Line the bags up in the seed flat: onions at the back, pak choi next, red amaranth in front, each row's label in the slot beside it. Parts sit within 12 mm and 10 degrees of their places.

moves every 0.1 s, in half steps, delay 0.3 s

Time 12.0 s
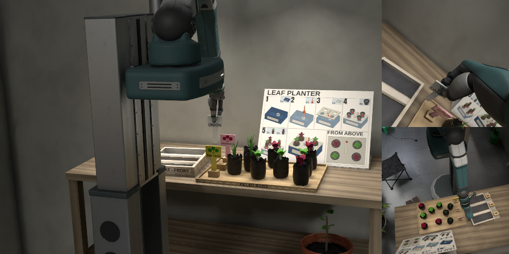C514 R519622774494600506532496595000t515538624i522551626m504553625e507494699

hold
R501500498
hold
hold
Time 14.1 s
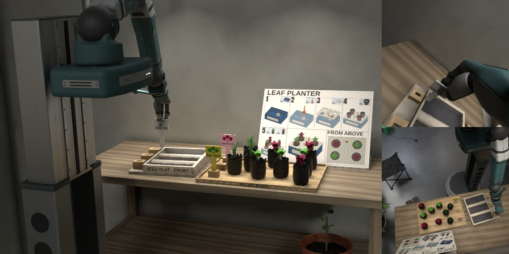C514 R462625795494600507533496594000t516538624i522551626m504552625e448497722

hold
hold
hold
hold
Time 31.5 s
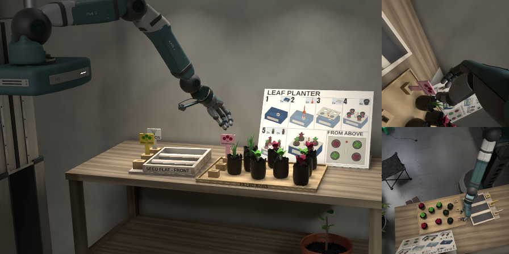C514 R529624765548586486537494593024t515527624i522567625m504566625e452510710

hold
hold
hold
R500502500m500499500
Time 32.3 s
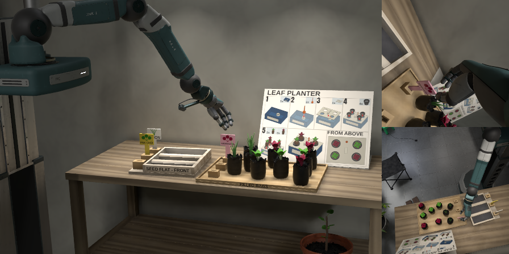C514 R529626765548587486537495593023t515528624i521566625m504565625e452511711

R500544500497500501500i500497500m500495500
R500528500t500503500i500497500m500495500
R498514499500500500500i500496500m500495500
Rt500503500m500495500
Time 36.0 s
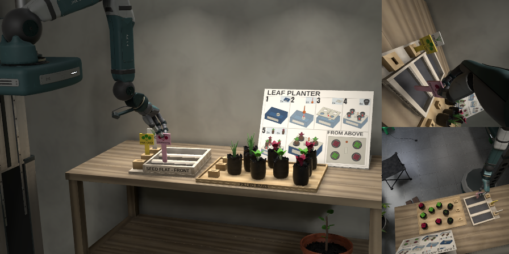C514 R464625748548587491528494596000t516537623i521552624m504551625e428491719

B470500500
B486500500
hold
hold
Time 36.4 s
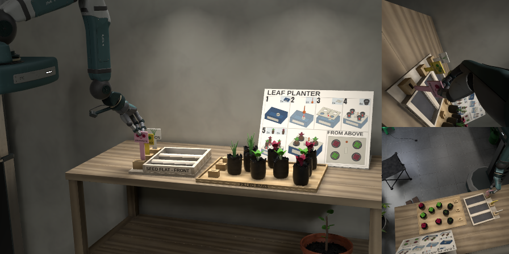C514 R445625755548587491528494596000t516537623i521552624m504551625e411491726

hold
R496498501500500500500
Ri500493497m500494497
hold
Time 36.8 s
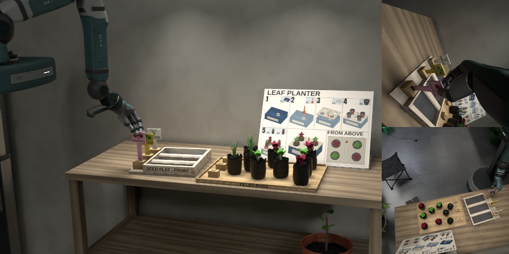C514 R446625755548587491528494596000t516537623i521552624m504551625e410491726

hold
hold
R497500501499496496500
R496500501497492490500
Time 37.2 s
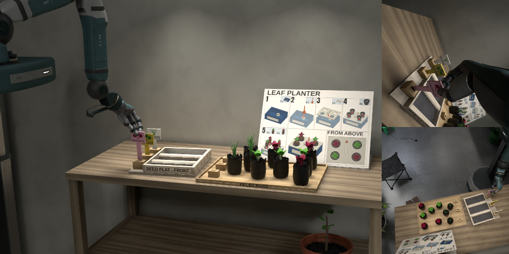C514 R445625755548587491528494596000t516537624i522552624m504550625e410491726

R496502501497490490500
R495502502497492490500
R497500501498494493500
R498500499498496495500
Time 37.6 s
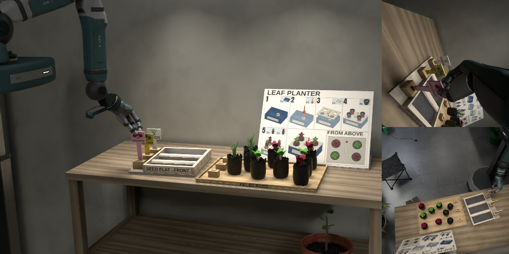C514 R445625755552585492524494597000t516537624i522552624m504550625e410492727

R500500500
hold
R500500500500500500500
hold
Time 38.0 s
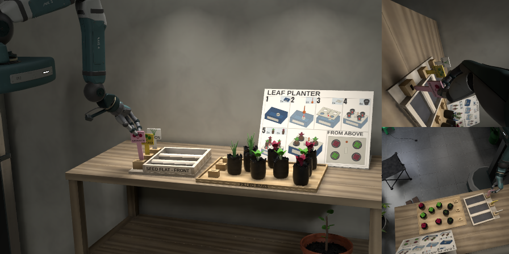C514 R445625755556583493520495598000t516537624i522552624m504550625e410493727

hold
R499504502
R497508501
R498510499501500498500
R498514499i499494498
R500500500499500502500
hold
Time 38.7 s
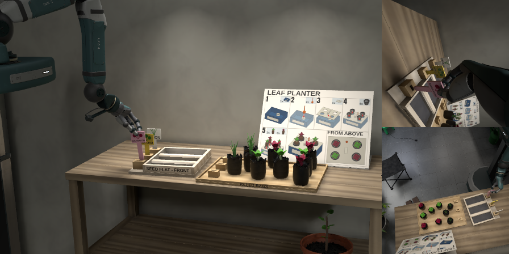C514 R445626756556582493520494598000t515537623i522552624m504550625e410494728

R500494500500500500500
hold
R500500500
hold
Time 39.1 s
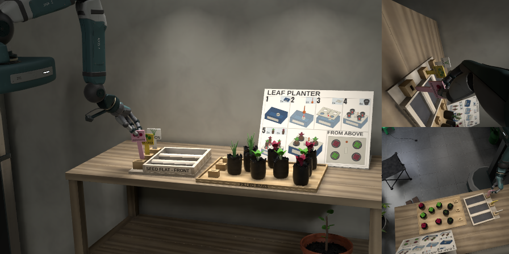C514 R445626756556583493520495598000t515537623i521552625m504550625e410494728

hold
hold
R501498498
hold
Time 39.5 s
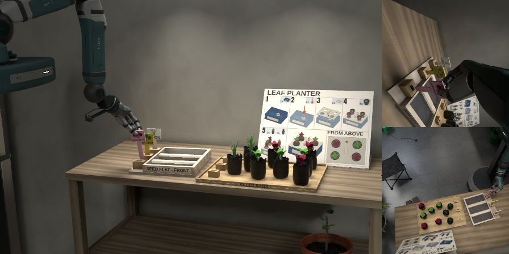C514 R445626756556582493520495598000t515537623i521552625m504550625e410494728

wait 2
R497500501499500502500
R497502503496500505500
R497506503494500504500
R497508501497500503500
R498510499
R500512500
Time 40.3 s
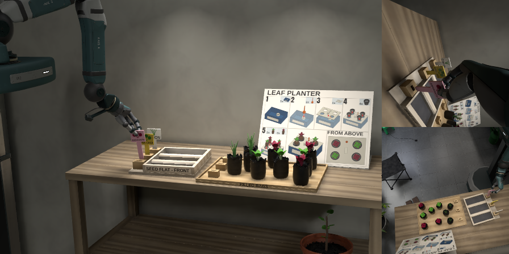C514 R444626756554584492520497598000t515537623i521552625m504550625e410493728

R500500500
hold
hold
hold
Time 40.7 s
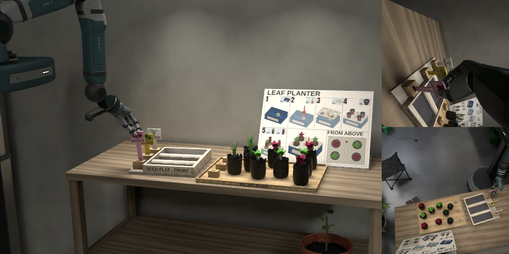C514 R444627756554584491520498598000t515537623i521552625m504550625e410493728

hold
Rt503513496i499493497
hold
R500494500
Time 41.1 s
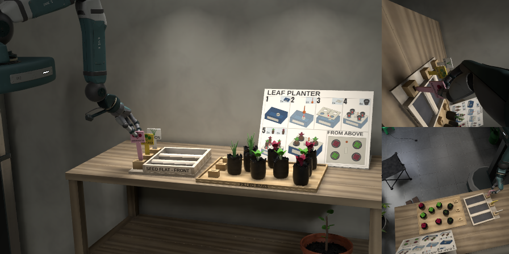C514 R444627756554584491520498598000t515537623i521552625m504550625e410493728

R500488500
R498490499
hold
hold
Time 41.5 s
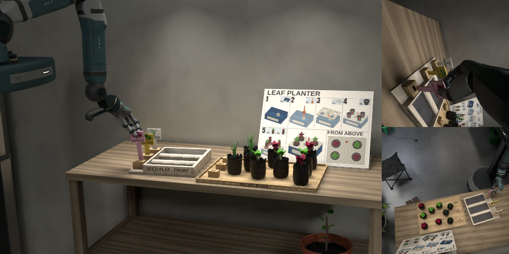C514 R444626756554584491520498598000t516537624i521553625m504550625e409492728

hold
R500502500497498501500
R499504502492498504500
R501506503492498506500
R499510502
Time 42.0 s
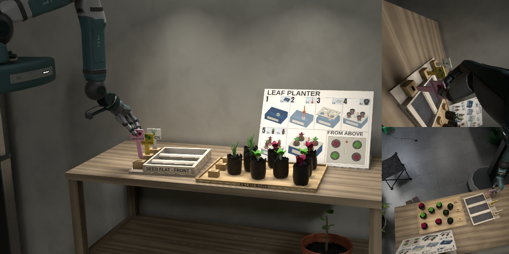C514 R444626756553584491519498598000t516538624i521553625m504550625e409492728

R500512500
R500512500
R500510500
R500510500
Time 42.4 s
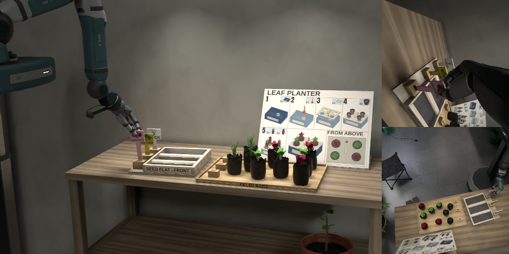C514 R444627756551585488518503598000t516538624i521553625m504550625e409492728

R500512500
R500512500
R500510500
R498510499
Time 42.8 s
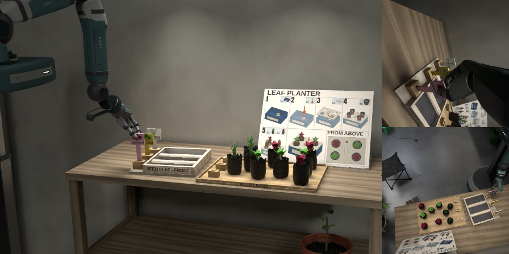C514 R444630756551585488518502598000t516538624i521552625m504550625e410495728

R498512499
R500512500
R500512500
R500510500
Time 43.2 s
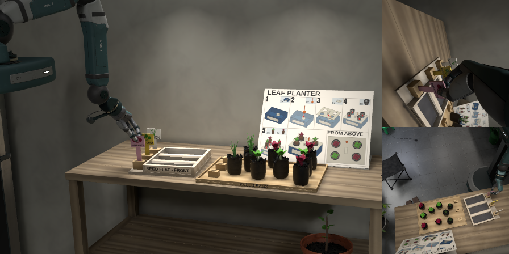C514 R444632756551585488518502598000t516537624i521552625m504550625e410497729

R500510500
R500508500
hold
hold
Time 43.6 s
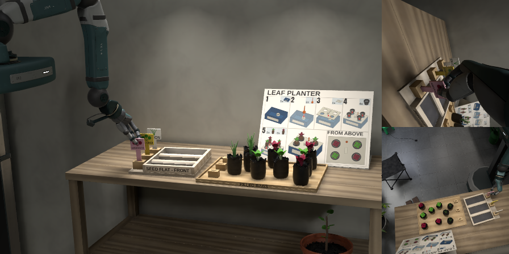C514 R444635756551585488518502598000t515537624i521552625m504550625e411499730

R501506498500500500500t501508497i500496498m500497498
Rt500501500i500499500m500499500
Rt500498500i500502500m500502500
R500500500t500496500i500504500m500504500
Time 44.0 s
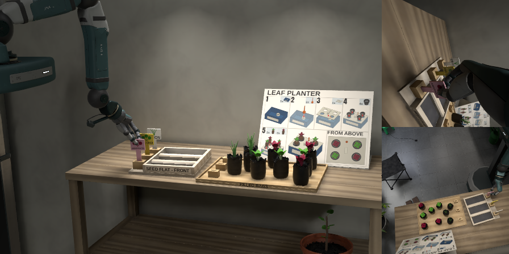C514 R444635756552585489518502598000t515537624i521552624m504550625e411500730

R500484500t500493500i500509500m500512500
R498468499t500489500i500512500m500515500
R498454499t500494501i500509501m500511501
R500446500m500505500
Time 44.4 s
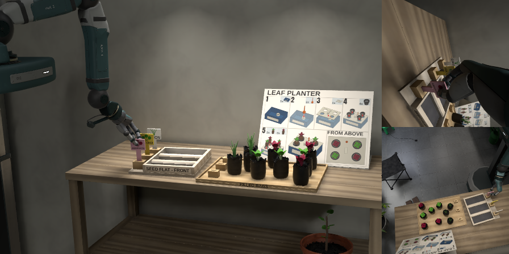C514 R444634756551585488518502598008t515533624i521557624m504555625e411499729

R500452500
R500464500i500501500
R501476498
R503486499
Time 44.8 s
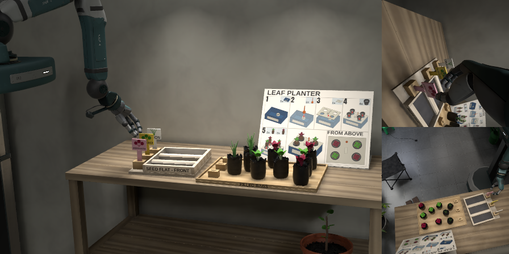C514 R444624756551585489518502598024t515527625i521566625m504566625e408489727

hold
R500498500
hold
hold
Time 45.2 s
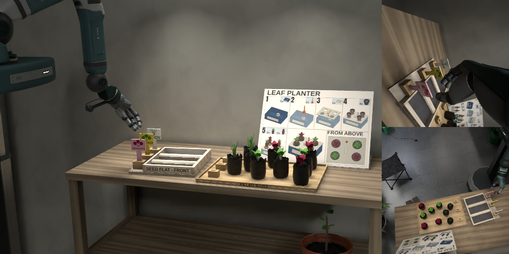C514 R444621756551585489518502598024t515527625i521566625m504566625e407486726

hold
B502500500
B507500500
B515500500
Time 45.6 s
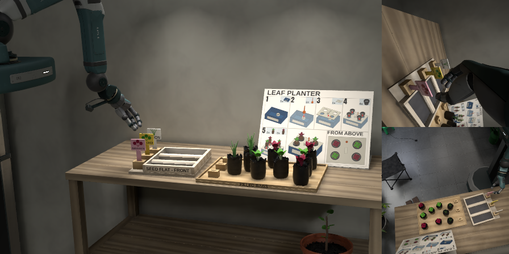C514 R444620756551585489518502598024t515527625i521566625m504566625e407485726

B524500500
B533500500
B541500500
B547500500
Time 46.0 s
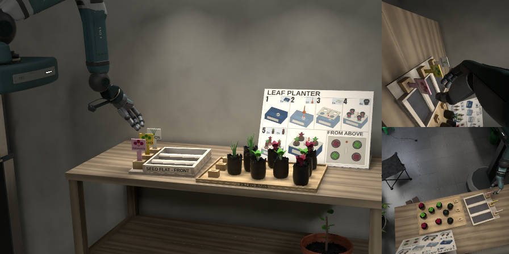C514 R449620754552585489518502598024t515527625i521566625m504566625e413485724

B553500500
B559500500
B564500500
B567500500
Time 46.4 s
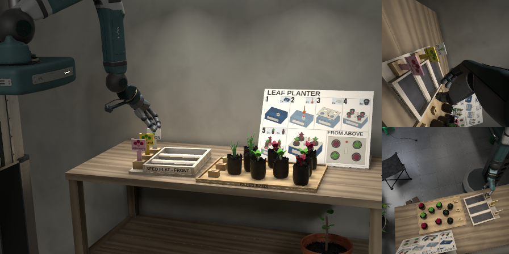C514 R468620747552585489518502598024t515527625i521566625m504566625e431485717

B570500500
B571500500
B571500500
B570500500
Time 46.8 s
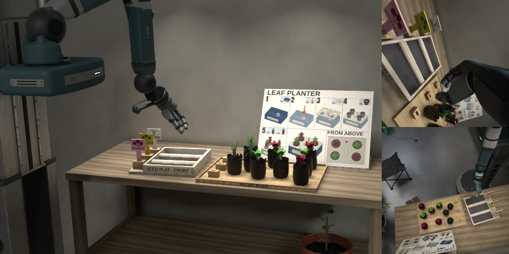C514 R494620737551585489518502598024t515527625i521566625m504566625e458485706

B569500501
B565500501
B561500500
B556500500
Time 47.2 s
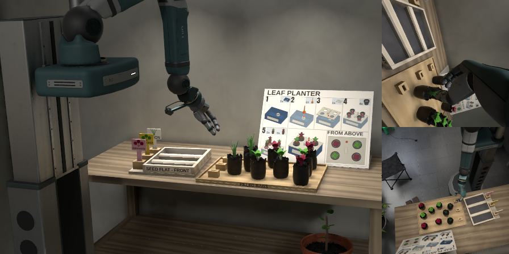C514 R523620726551585489518502598024t515527625i521566625m504566625e486485696

B551500500
B544500500
B537500500
B528500500
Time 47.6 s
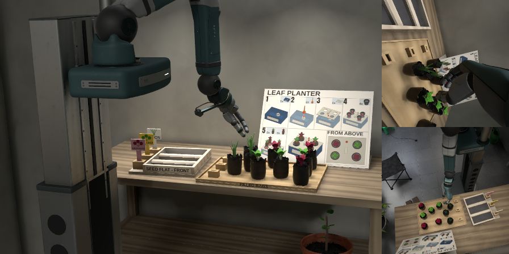C514 R546620717551585489518502598024t515527625i521566625m504566625e509485687

B520500500
B512500500
B504500503
B500500515
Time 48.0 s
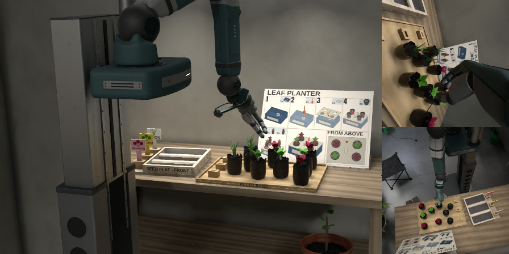C514 R558621713551585489518502598024t515527625i521566625m504566625e521485682

B499500533
R497500501 B500500550
B500500559
B500500560
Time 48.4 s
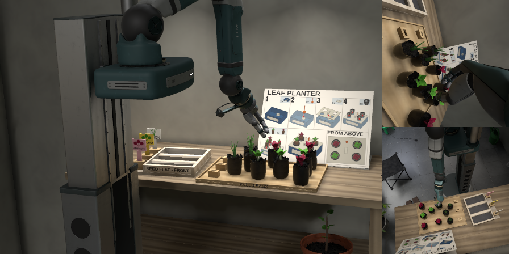C514 R555620717552585491514502599024t515527625i521566625m504566625e520485685

B500500554
B500500540
B500500521
hold
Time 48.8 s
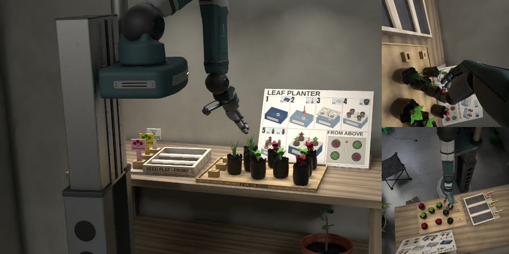C514 R539620734553585500496502600024t515527625i521566625m504566625e510485696

R503500499
hold
hold
R498500499m500501500
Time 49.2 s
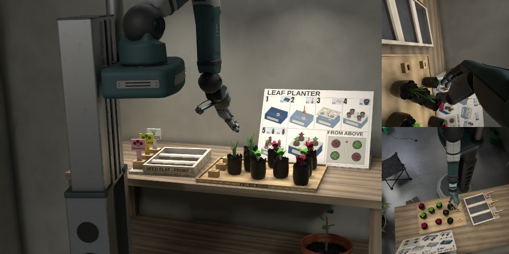C514 R536620737553585502493502600024t515527625i521566625m504566625e508486698

R492506493501496496500t500488499i500512500m500513500
R485512488503492491500t500476499i500524500m500523500
R474520482505486485500
R469524479505484480500t500486500m500513500
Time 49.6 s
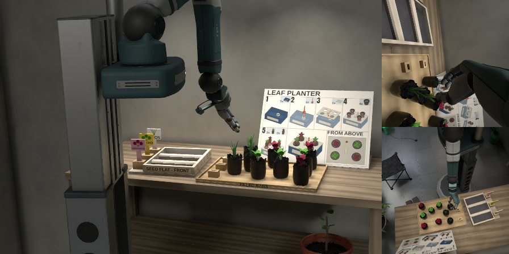C514 R535621736554584503492502600029t515525625i521569625m504569625e508486698

R467526473505482479500
R467526473505482479500
R471522479504486482500
R478516484505490487500
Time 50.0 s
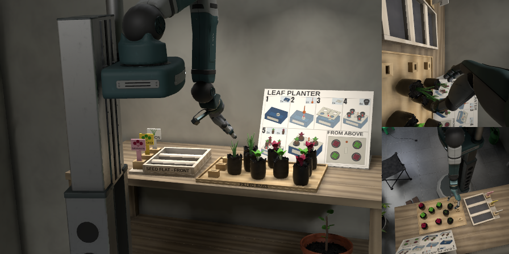C514 R530625732563576512481500598072t515504624i521590625m504590625e508494702

R487510489503494492500
R492508493501496496500
R496504499501498498500
R498500499
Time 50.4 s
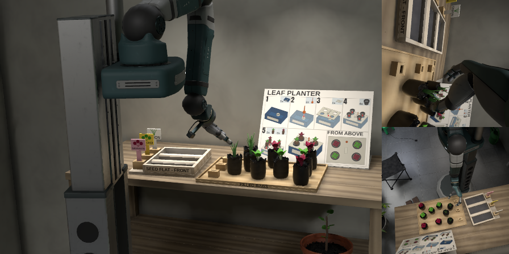C514 R525629729570569520473500596072t515503624i521590625m504590625e507503706

hold
hold
R509520503500502500500t500505500i500495500m500495500
R519542507
R526558509500504500500i500495500m500495500
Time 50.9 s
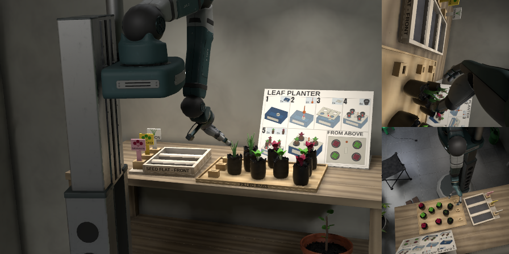C514 R524629729570568521472500596072t515503624i521590625m504590625e507503706

R529564508500504500500t500504500i500495500m500495500
R525560507500504500500t500504500i500495500m500495500
R520550505500504500500t500504500i500495500m500495500
R512534502t500504500i500495500m500495500
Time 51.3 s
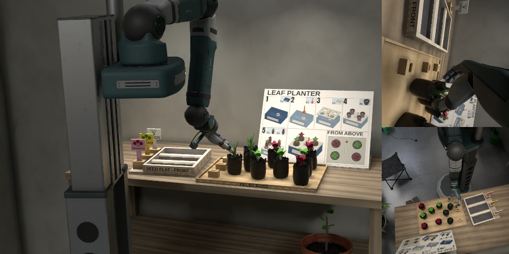C514 R530641730571568518475500597062t515508624i521584625m504585625e510514706

R508518503t500504500i500495500m500495500
R504506501t500504500i500495500m500495500
Rt500499500i501500500m500495500
Rt501502500i500499500m500499500
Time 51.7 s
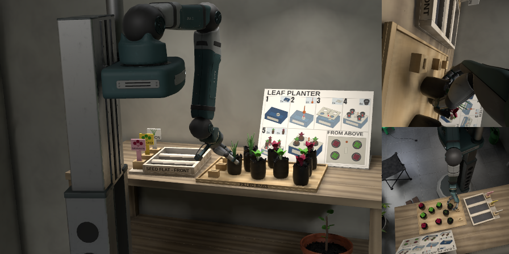C514 R533648731571568517477500597051t515512624i521578625m504578625e511522706

Rt501507499i500497499
Rt501508499i500496499
Rt501508499i500495499m501497499
R500498500t501507500i500495500
R500488500
R497474503
R489460513500496500500
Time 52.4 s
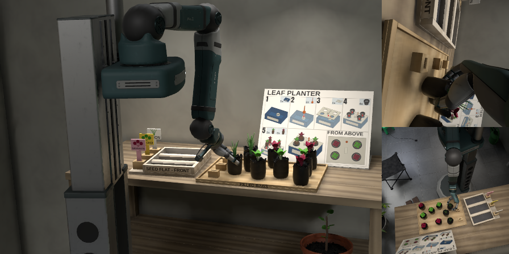C514 R533648731571568517477500597048t515514624i521577625m504576625e512522706

R476452525500492500500
R461450545500486500500
R448456562500482500500
R439466570500480500500
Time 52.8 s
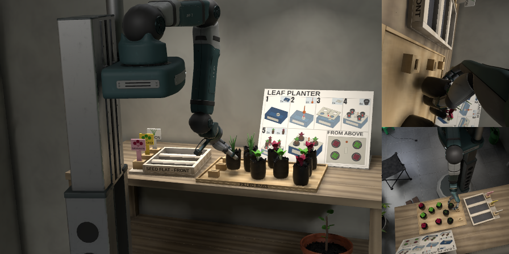C514 R530641734571568519474500596046t515515625i521576625m505576625e509514707

R435474575502480501500t499507499i500495499m500496499
R435480577502480501500
R432486578500480500500
R430488579500480500500
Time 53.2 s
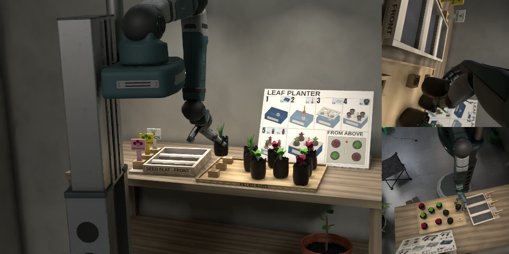C514 R518633749567568529461500592045t515515625i521576625m505575625e498506711

R430490579500482500500
R430494577502482501500
R430496577502484501500
R434502572500484500500
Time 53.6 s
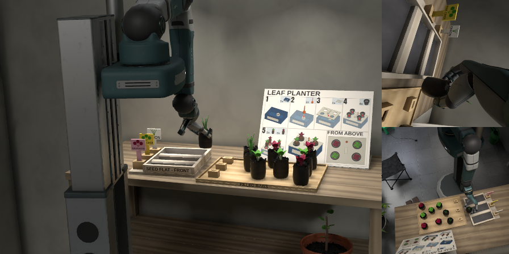C514 R504631766563568538448501585044t515515624i521575625m505574625e487504714

R439508565500486500500
R452514551500490500500
R466518535500494500500
R481518519
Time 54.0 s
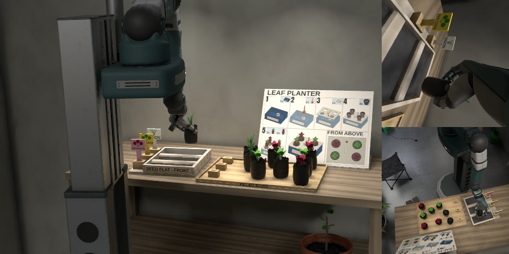C514 R491632782558568545439501579044t515516624i521575625m505574625e478507716

R489514507
hold
R496502499500500500500
hold
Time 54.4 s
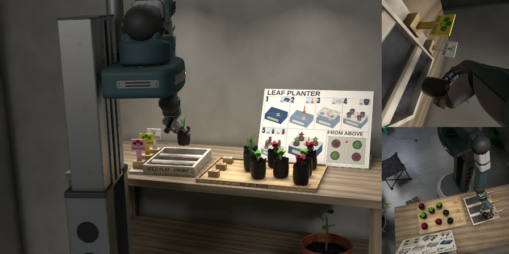C514 R487635787557568546436500577044t515516624i521574625m505574625e475512717

hold
R501516496
R504534495
R503542497t501506499m499498500
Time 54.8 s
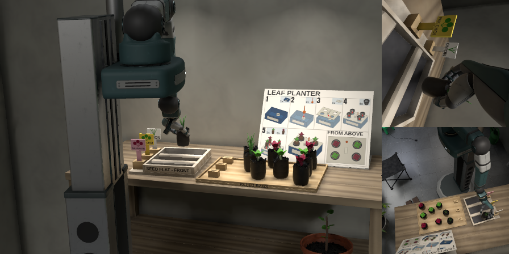C514 R486636787557568547436500577044t515516624i521574625m505574625e475512717

R500542500
R498536499
R498524499
R498512499
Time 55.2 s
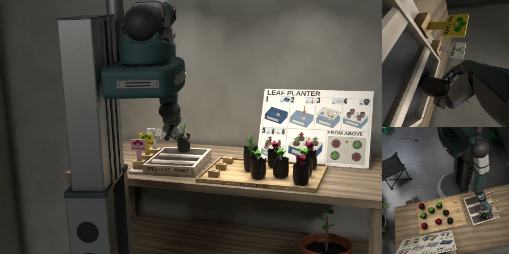C514 R487644787557568546436501577044t515516624i521574625m504574625e475520717

hold
hold
hold
hold
